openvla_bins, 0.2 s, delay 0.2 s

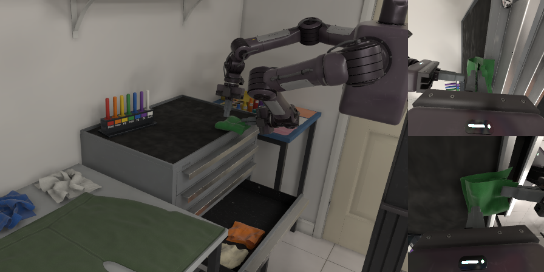R 97 -93 1591, -15 97 18, 89 21 -40, 0. L 175 -62 1600, -81 3 58, 20 96 22, 3. Base. Camera 1545, 7 -92 -39

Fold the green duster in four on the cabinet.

127 138 132 128 128 128 0 128 128 128 128 128 128 1 128 128 128
